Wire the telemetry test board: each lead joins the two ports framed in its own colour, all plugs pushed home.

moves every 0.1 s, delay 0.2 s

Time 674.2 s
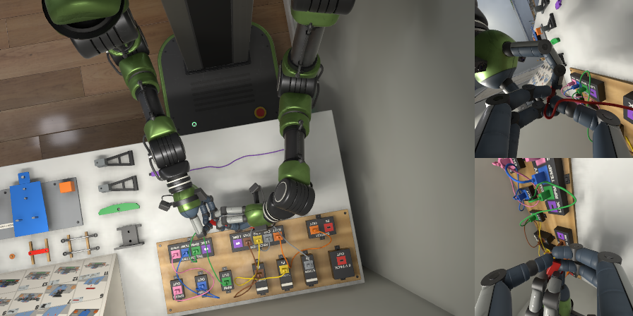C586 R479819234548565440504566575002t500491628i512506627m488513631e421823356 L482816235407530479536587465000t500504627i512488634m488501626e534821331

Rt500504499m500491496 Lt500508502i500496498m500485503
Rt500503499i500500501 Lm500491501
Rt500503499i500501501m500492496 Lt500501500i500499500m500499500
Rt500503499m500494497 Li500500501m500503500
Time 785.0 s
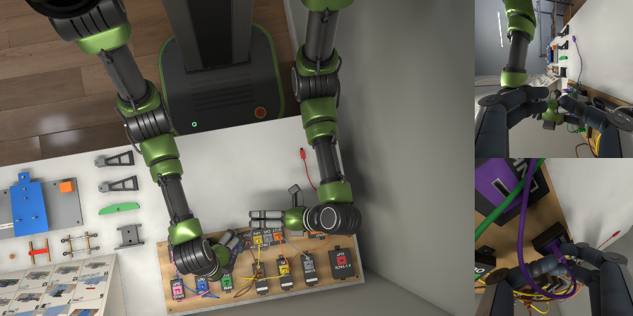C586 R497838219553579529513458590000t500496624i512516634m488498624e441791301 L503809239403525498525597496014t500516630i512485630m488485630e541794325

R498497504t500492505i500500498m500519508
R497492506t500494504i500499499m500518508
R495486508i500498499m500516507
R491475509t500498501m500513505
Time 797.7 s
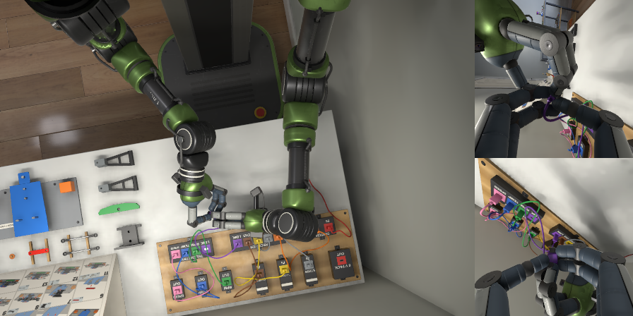C586 R480817241535573441556533575010t500485628i512511630m488512630e416798352 L479815239403522503522597502000t500506627i512490632m488502626e535793323

R496501500497480511500i500502500m500502500 Lt500492496i500518486m500502498
R496500500498479511500t500500501i500503500m500503500 Lt500493498i500517487m500501499
R496501500498481510500
R497500500498484509500t500499501
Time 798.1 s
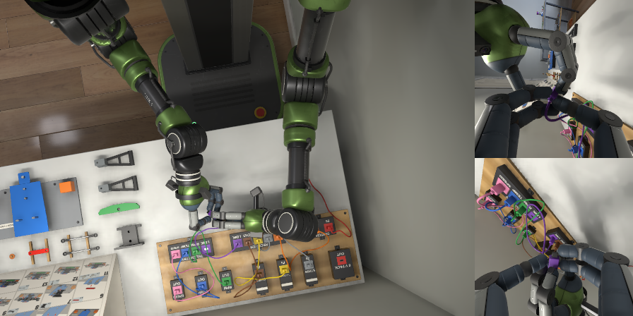C586 R479818241538576447536540584014t500483628i512514630m488514630e417798355 L479815239403522503522597502000t500506628i512490632m488501627e535793323

R498500501498489507500i500501501
hold
hold
hold
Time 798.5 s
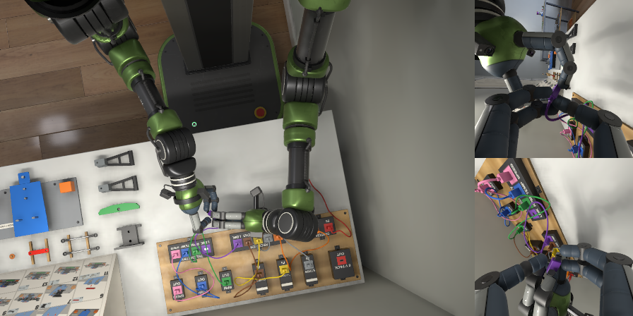C586 R478818240539579453515545588017t500482629i512517630m488517630e418797357 L479815239403522503522597502000t500506629i512490632m488500628e535793323

Rt500504501i500495500m500496501
hold
Rt500505500i500495500m500495500
Rt500505500i500495500m500495500 Lt500493497i500518486
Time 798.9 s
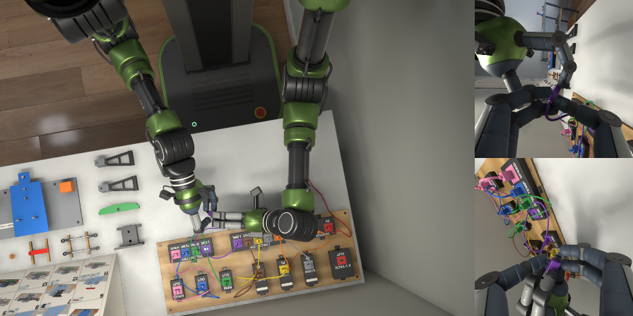C586 R478818241539580453512545588015t500484629i512515631m488516631e418797357 L479815239403522503522597502000t500506629i512490632m488500628e535793323

Rt500506497i500496498m500495498
Rt500511492i500492495m500491495
Rt500508494i500495496m500493495
Rt500506497i500497499m500493497
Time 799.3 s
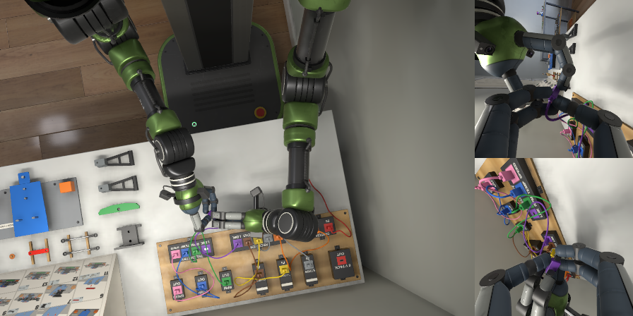C586 R478818241539580453513545588006t500488629i512510630m488512631e418797357 L479815239403522503522597502000t500506629i512490632m488500628e535793323

Rm500493497 L500500501t500491495i500520484m500504496
Rt500507497i500497500m500492497
R500499501t500506496m500492496 Lt500494497i500518485m500502497
Rt500506497i500497499
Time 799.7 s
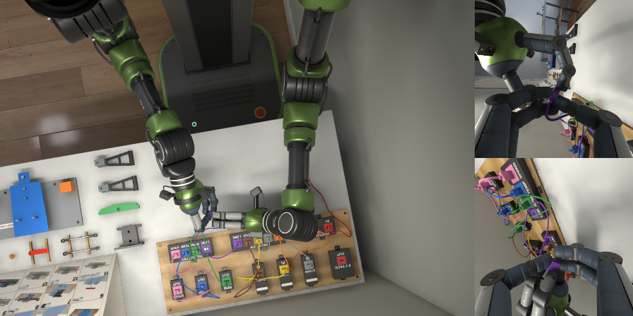C586 R478819241539580454513545588003t500490628i512508629m488512631e418797357 L479815239403522504522597502000t500506629i512490631m488500628e535793323

Rt500505497i500498499
Rt500504498i500499499m500493497
Rt500503499m500494498 Lt500495498i500514489m500502498
Ri500500499m500494497 Lt500498500i500505497m500501500
Ri500499500 Lt500501500i500499500m500499500
Rt500503498i500500501 Lt500502500i500498500m500498500
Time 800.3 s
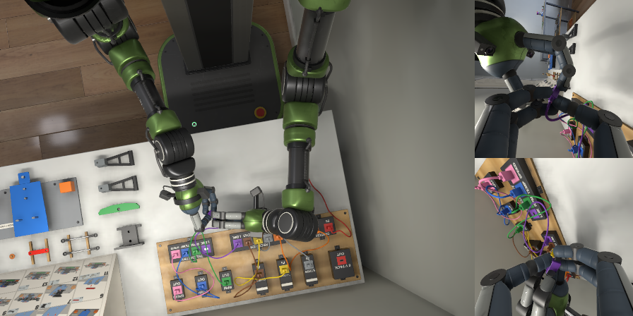C586 R478819241539580453513545588003t500490629i512508630m488512631e418797357 L479815239403522503522597502000t500506629i512490631m488500627e535793323

Lt500504500i500497500m500496500
Lt500505500i500496500m500495500
Ri500499499m500495497 Lt500507500i500494499m500489501
Rt500502499 Li500497499m500490502
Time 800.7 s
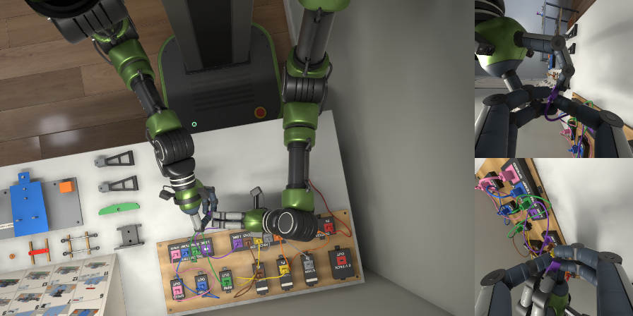C586 R478818241539580453513546588004t500489629i512509630m488512631e418797357 L479815239403522504522597502000t500508629i512487632m488498628e535793323

Li500500499
Lm500496502
Rt500503499 Li500502500
Rt500504498m500494498
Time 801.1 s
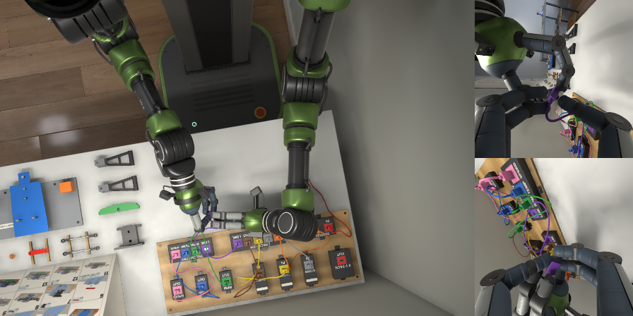C586 R478818241539580453513545588004t500489629i512508630m488512631e418797357 L479815239403522504522597502012t500515629i512483631m488488629e535793323

hold
Lm500499500
hold
hold
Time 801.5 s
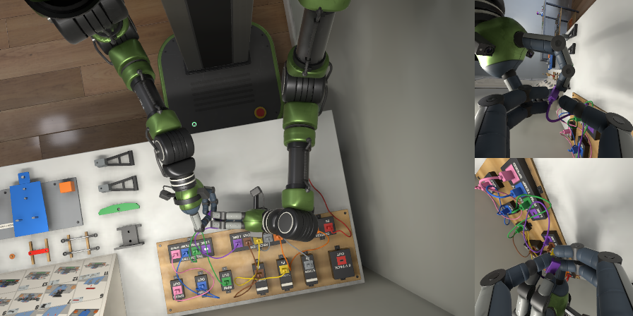C586 R478819241539580453513545588004t500489629i512508630m488512631e418797357 L479815239403522503522597502012t500515629i512485631m488487630e535793323

Rt500503499m500495497 L500500502502496503500
L501500502505493507500
L501500503506490509500
Ri500501500 L502500503506490509500
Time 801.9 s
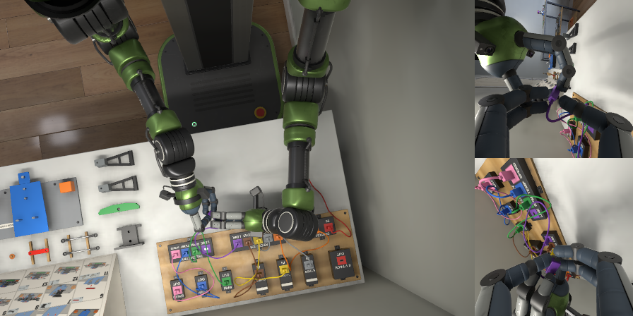C586 R478819240539580453513545588004t500489629i512508630m488512631e418797357 L479815239402521502521598504013t500515629i512485631m488486630e535793323

L501500503505493507500
hold
hold
Ri500499500 L500500501t500496500i500504500m500504500
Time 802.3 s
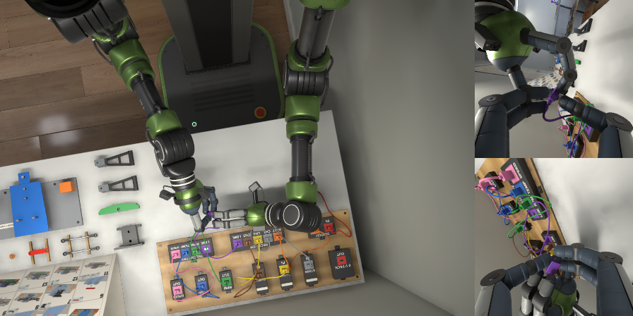C586 R478818241539580453513545588005t500489629i512509630m488512631e418797357 L480815240401511493510599512013t500515629i512485631m488486630e536795328

Li500505500m500505500
Lt500496500i500505499
Lt500495500i500505499m500505500
Li500505500m500505500
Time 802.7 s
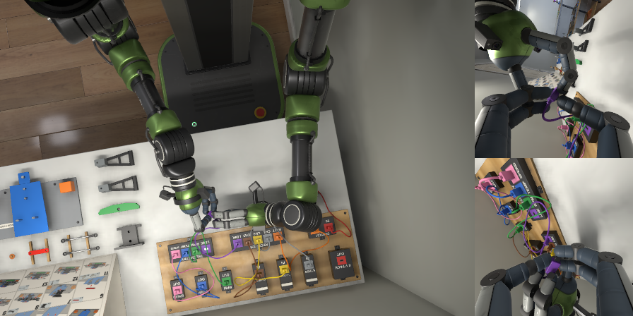C586 R478818240539580453513545588004t500489629i512509630m488512631e418797357 L480815240401510493509599513007t500512629i512489631m488489630e536795328

Lt500495500i500501500m500505500
Lt500496497i500503498m500503498
Lt500486489i500511492m500509493
Lt500479480i500519486m500515488
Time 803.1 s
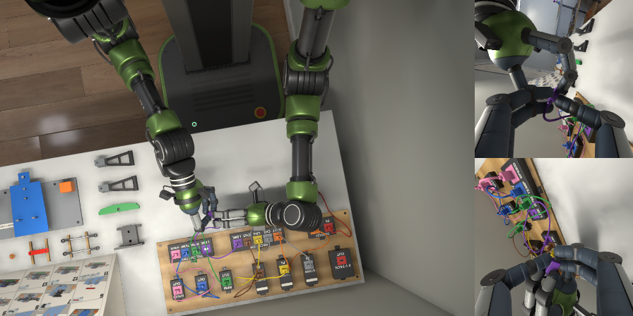C586 R478819241539580453513545588004t500489630i512509630m488512631e418797357 L480815240401510493509599512000t500509630i512490631m488493631e536795328

Lt500483485i500516489m500511492
Ri500499499 Lt500485489i500518489m500508496
Rt500503498 Lt500490495i500517490m500504499
Rt500504497 Lt500493497i500515491m500501500
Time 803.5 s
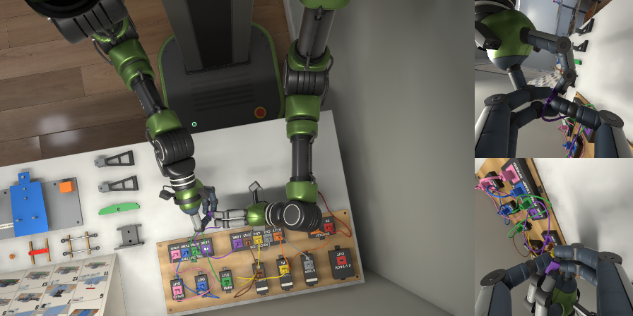C586 R478818241539580453513545588004t500489630i512508630m488512630e418797357 L480815240401511493510599512000t500505625i512489631m488500625e536795328

Rt500505497i500498499m500495498 Lt500493497
Rm500494498
Lt500490494i500513492m500503499
Rt500506497i500498499
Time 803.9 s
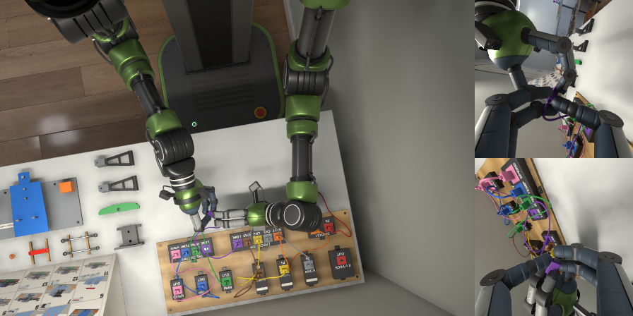C586 R478818241539580454513545588004t500489629i512508629m488512630e418797357 L480815240401510493510599512000t500506627i512490632m488499626e536795328

Rm500493497
hold
Rt500505497m500494497
Rt500503498i500499499m500496498
R500500501t500501500i500499500m500499500
Rt500499500i500501500m500501500
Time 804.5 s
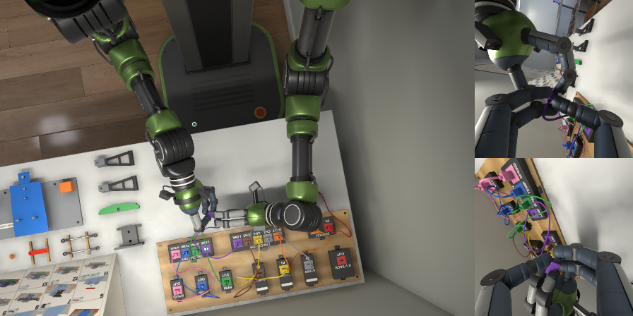C586 R478818241539580454513545588003t500489629i512507629m488512630e418797357 L480815240401510493510599512000t500506627i512489632m488499627e536795328

Rt500498500i500503500m500502500
Rt500496500i500504500m500504500
Rt500495500i500508500m500505500
Rt500493500i500508501m500506500
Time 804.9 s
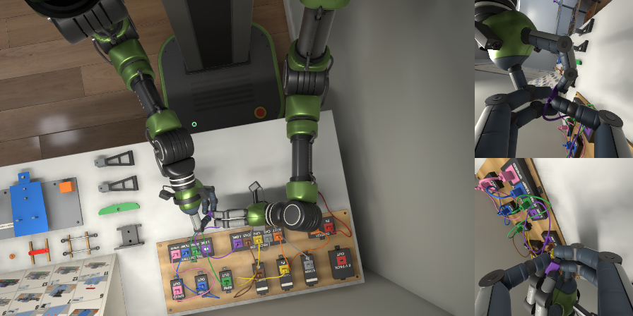C586 R478819241539580454513545588007t500487629i512509629m488513630e418797357 L480815240401510493509599512000t500506627i512489632m488499627e536795328

Rt500495500i500507501m500503500
hold
hold
R499499502
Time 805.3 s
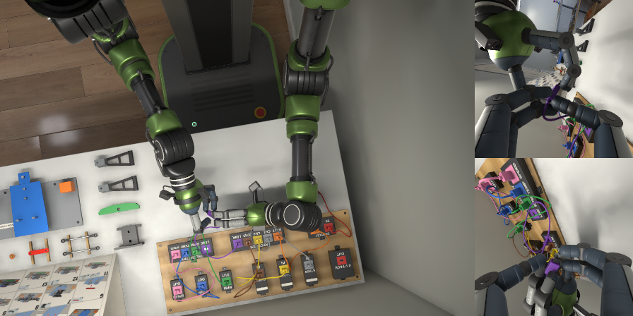C586 R478819241539580453513545588020t500481629i512517630m488519630e418797357 L480815240401510493509599512000t500506627i512489632m488499627e536795328

R497497504501502499500
R494494507503505498500 L500499500499500499500
R488489513505510497500 L500498498498501498500
R484486517507514496500t500502500m500499500 L499497494495503496500
R484486519510514495500t500507496i500495498m500495498 L498494487491506493500
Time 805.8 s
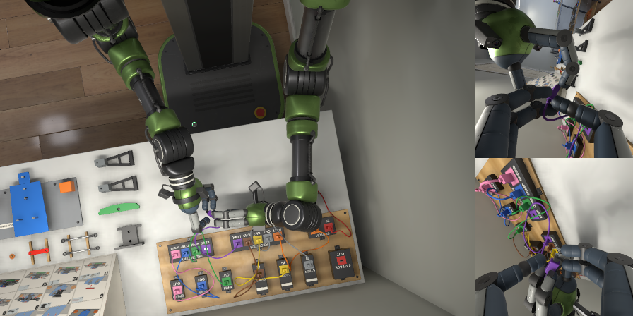C586 R477818241539580454515544588021t500480629i512518630m488519630e418797357 L480815240401511493510599512000t500506627i512489632m488499627e536795328

R488490516513513493500t500503500i500497500m500497500 L496491481488509490500
R494494511517510492500t500507496i500494498m500494498 L496490476486511488500
R499499507519507490500t500498502i500501501m500501501 L495489474485511487500
R501501505520505489500t500503499i500498499m500498499 L496489474484511486500
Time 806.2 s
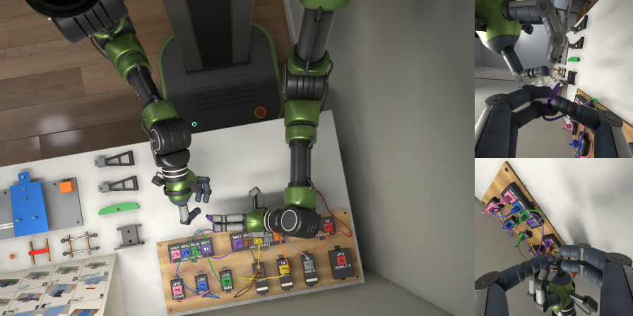C586 R472814247536582456531534589014t500485627i512515629m488516629e416797359 L479814236401517497517599503000t500506627i512489632m488499627e535793323

R503502504520505489500t500498503i500502502m500501502 L495489475484511486500
R502502505521505489500i500501501 L495489475484511486500
R503502505521505488500m500501501 L495489475484511486500
R502502505521505488500 L495489475484511487500
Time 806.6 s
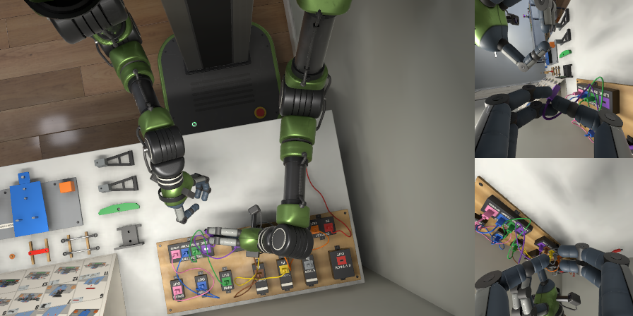C586 R472814249544586472540509591011t500486628i512514629m488514629e421798354 L478811227406533506531593483000t500506627i512489632m488499627e533788312

R502502504521505488500t500499500 L495490476484511487500
R502502504521505489500 L495493479484511487500
R503502505521505489500 L495498483484511486500
R503503505520505489500 L494507491484511486500
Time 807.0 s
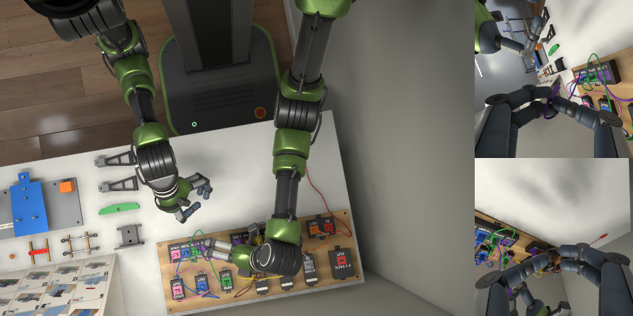C586 R473815251554583491545480587014t500484630i512515630m488515631e425799347 L476808219413548511541583462000t500506627i512489632m488499627e529782304

R502503505520505488500 L493514498484511487500
R502503505520505488500 L493520503484511487500
R502503505521504488500 L493522505485510488500
R503503505521504488500 L494523505485510488500
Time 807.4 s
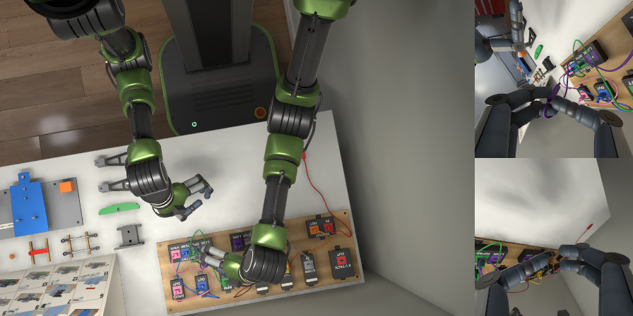C586 R474816252565576506546454576014t500484630i512515630m488515630e428800340 L475810214424564511547566442000t500506627i512489632m488499627e525780301

R503504505521505488500 L495526505487508490500
R503504505520505489500 L496528504491506492500
R503504506520505489500 L498527503495503496500
R503503505520505489500 L499522502
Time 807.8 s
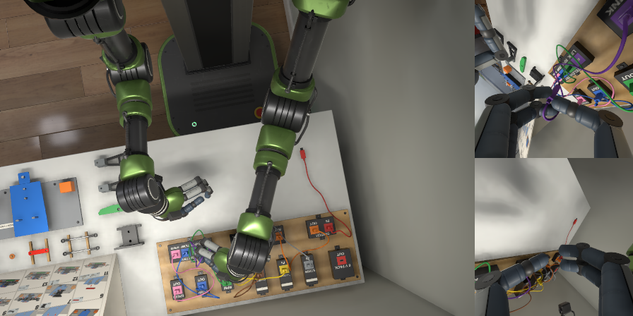C586 R475817254576562520541431560014t500484630i512515630m488515630e429800334 L473818215435575508547548426000t500506627i512489632m488499627e523783306

R503504505520505489500 L500515501
R502503505520505489500 L500507501499500500500
R502503505517504490500
R502502504512503493500
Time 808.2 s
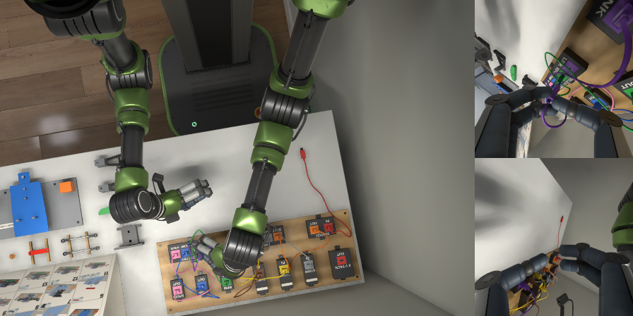C586 R476818256584546528534414539014t500484630i512515630m488515630e429799331 L472826215438578506547544423000t500506627i512489632m488499627e522784308

R502501503507501496500
R501500502 L501499501
hold
hold
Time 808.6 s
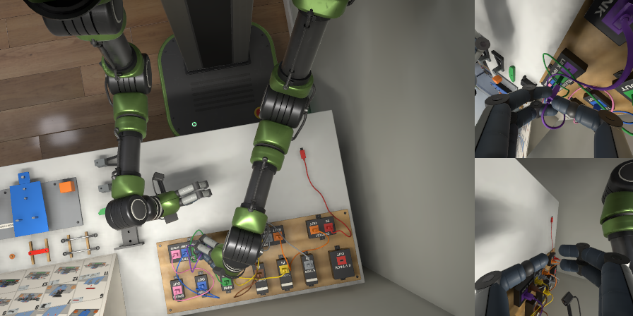C586 R477819257589533531527406523014t500484630i512515630m488515630e428799329 L472827215438578506547543423000t500505627i512489632m488499627e522784309

hold
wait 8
L500504503499501500500
L500508506498502501500
L501512508498502502500
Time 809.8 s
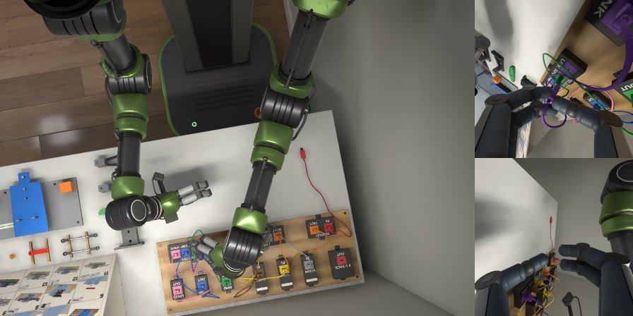C586 R477819257589533532527406522014t500484630i512515630m488515630e428799329 L472827215438578506547543423000t500505627i512489632m488499627e522784309

L501513508497502502500
L501513505
L501512503
L501509502
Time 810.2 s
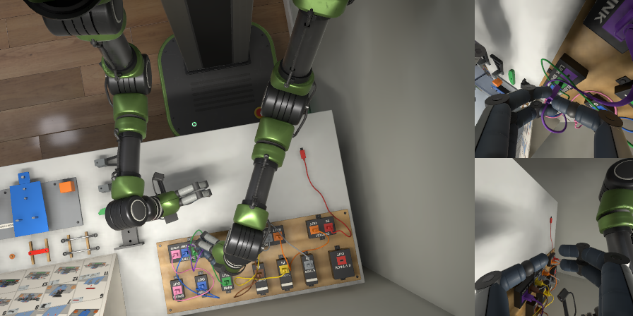C586 R477819257589533532527406522014t500484630i512515630m488515630e428799329 L472831217437577506545542421000t500505627i512489632m488499627e523786311

L503505501
L506502502
L510501503
L512500504
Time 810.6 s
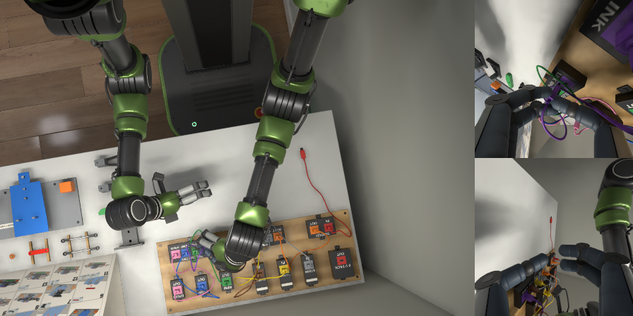C586 R477819257589533532527406522014t500484630i512515630m488515630e428799329 L472834218437577505544541420000t500505627i512489632m488499627e524787312

L512499504
hold
L503499501
L496499499
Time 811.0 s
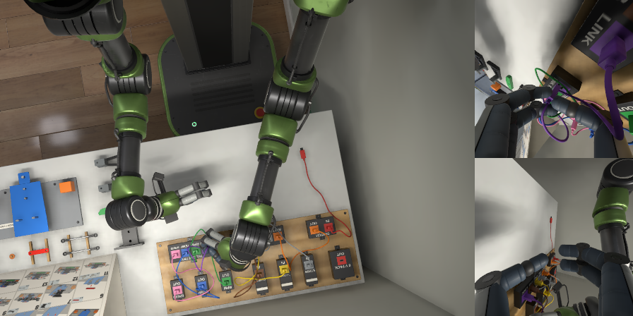C586 R477819257589533532527406522014t500484630i512515630m488515630e428799328 L475835218437577505544541420000t500505627i512489632m488499627e525788314

L491499497
L490499497
L492499498
L495498499
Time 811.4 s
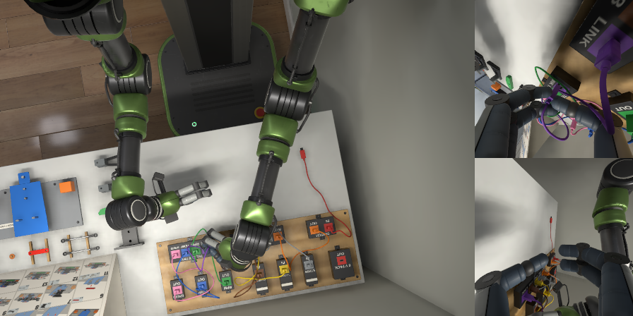C586 R477819257589533532527406522014t500484630i512515630m488515630e428799329 L475835218437577505544541420000t500505627i512489632m488499627e525787313

hold
hold
hold
hold
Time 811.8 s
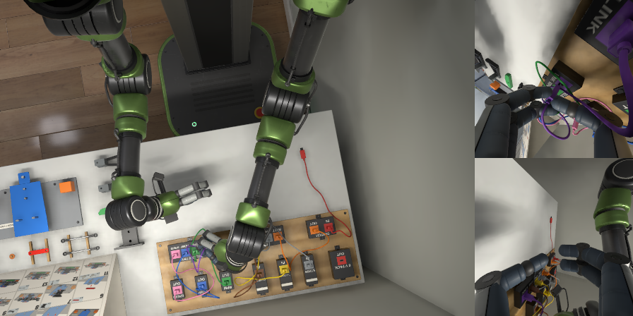C586 R477819257589533532527406522014t500484630i512515630m488515630e428799329 L473834217437577505544541420000t500505627i512489632m488499627e524787312

hold
L501500499
L501500497
L501500494
L501500491
L501499489
L502499490
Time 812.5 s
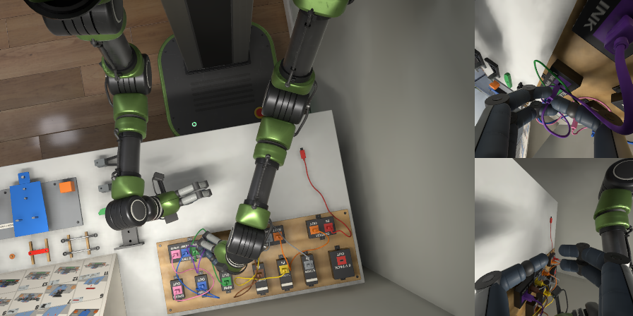C586 R477819257589533532527406522014t500484630i512515630m488515630e428799329 L473835216437577505544541420000t500505627i512489632m488499627e524786311

hold
hold
L501498505
L501498509
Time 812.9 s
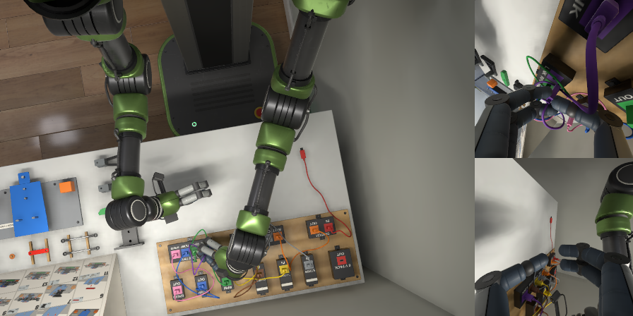C586 R477819257589533532527406522014t500484630i512515630m488515630e428799329 L473835213437577505544541420000t500505627i512489632m488499627e523784308

L501498511
L501499510
hold
hold
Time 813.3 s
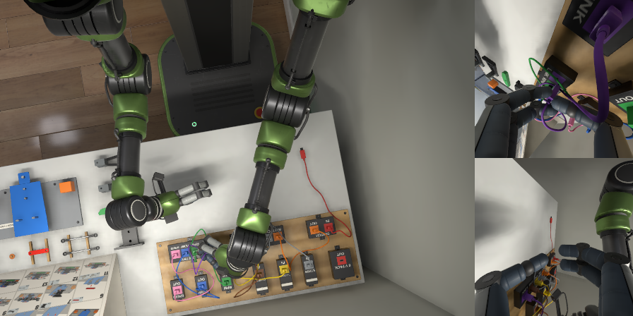C586 R477819257589533532527406522014t500484630i512515630m488515630e428799329 L473834214437577505544541420000t500505627i512489632m488499627e523785309

hold
hold
hold
hold
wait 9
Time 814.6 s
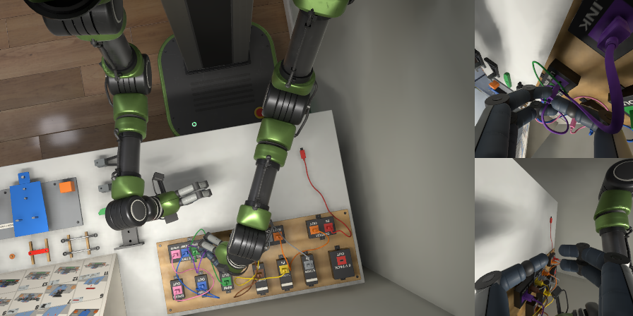C586 R477819257589533532527406522014t500484630i512515630m488515630e428799329 L473834216437577505544541420000t500505627i512489632m488499627e524786311

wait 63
L500500503500499499500
L500500504500499498500
L500501504500499498500
L500501502
L500502500
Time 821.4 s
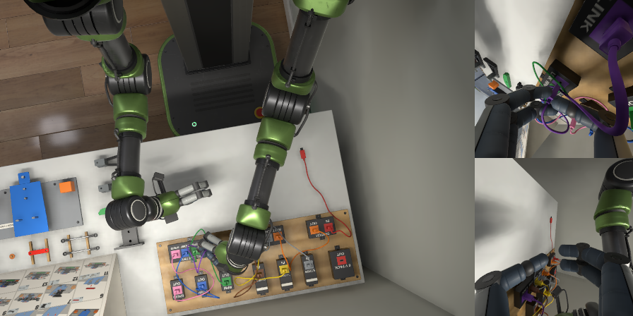C586 R477819257589533532527406522014t500484630i512515630m488515630e428799329 L473835216437578505545541421000t500505627i512489632m488500627e524786311

L500502499
L500502499
hold
L501502500t500488492i500516491m500505497
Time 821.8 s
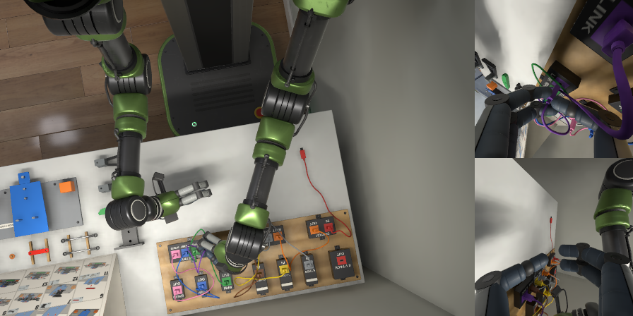C586 R477819257589533532527406522014t500484630i512515630m488515630e428799329 L473835216438578504546541421000t500505627i512489632m488499627e523786311

Lt500486490i500518489m500507496
Lt500484487i500520487m500509494
L500501501t500482485i500523485m500511493
Lt500480482i500525483m500512492
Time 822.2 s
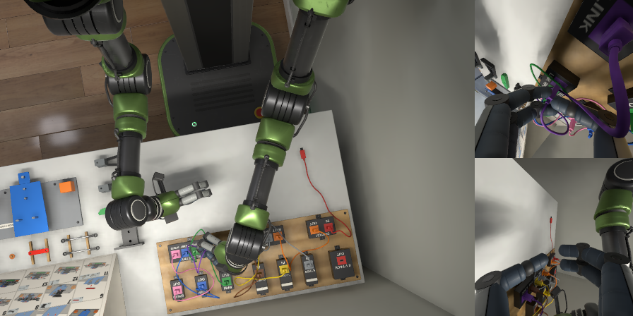C586 R477819257589533532527406522014t500484630i512515630m488515630e428799329 L473836216438578504546541421000t500505627i512489632m488500627e523786311

Lt500479481i500526482m500512491
hold
Lm500511492
L500501501
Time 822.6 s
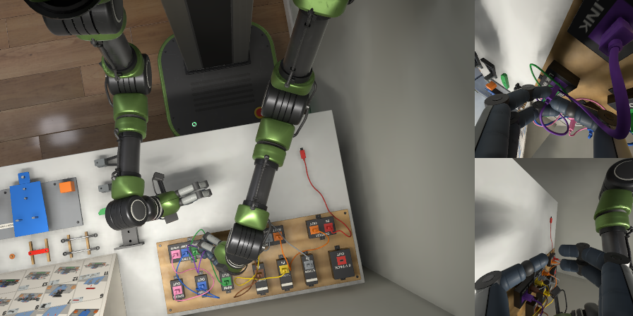C586 R477819257589533532527406522014t500484630i512515630m488515630e428799328 L473836216438578504546541421000t500504626i512488632m488503626e523786311

L500503501500501499500
L500506501500503499500
L500510501500505500500
L499513501500505500500
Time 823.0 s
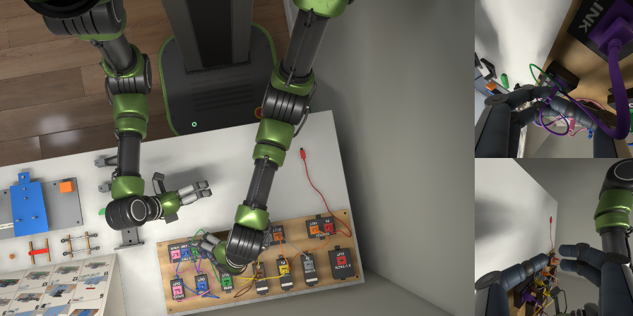C586 R477819257589533532527406522014t500484630i512515630m488515630e428799328 L473836216438579505546540421000t500504626i512488632m488503626e523786310

L499516501500504500500
L498516502
hold
Lt500482485
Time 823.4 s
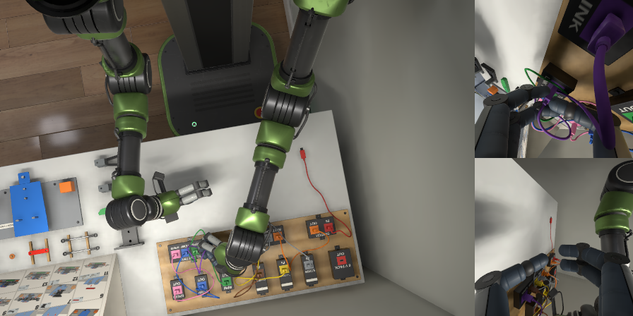C586 R477819257589533532527406522014t500484630i512515630m488515630e429799328 L473838215439579508541540418000t500502624i512486633m488503625e523784309

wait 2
L500510504
L501510504
L502509504
L503508504500499500500t500483486i500526483m500509494
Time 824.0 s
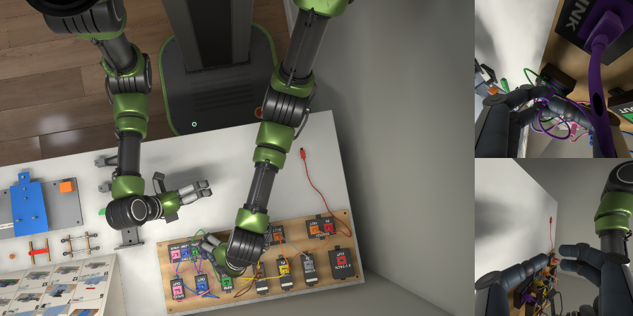C586 R477819257589533532527406522014t500484630i512515630m488515630e428799328 L473838215439579508541540418000t500502624i512486633m488504624e523784308

L503506504500498500500t500489492i500522486m500503498
L502504503t500502501i500510494m500492504
L502503503500498500500t500512505i500501497m500484506
Lt500513506i500500498m500484506
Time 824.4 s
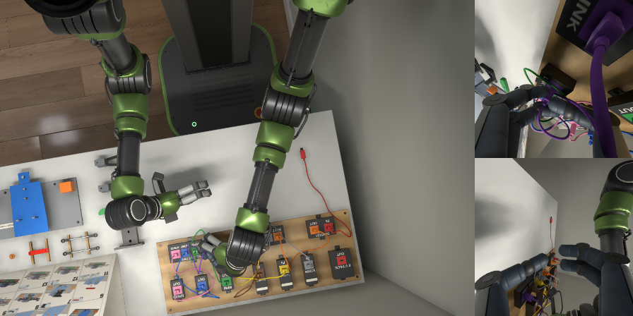C586 R477819257589533532527406522014t500484630i512515630m488515630e428799328 L473838215439579507542540419000t500502624i512486633m488503624e523785309

L501502503i500500498m500485506
L501501503m500485507
L500499505t500503501i500503497m500485507
L501496506i500504497m500485507
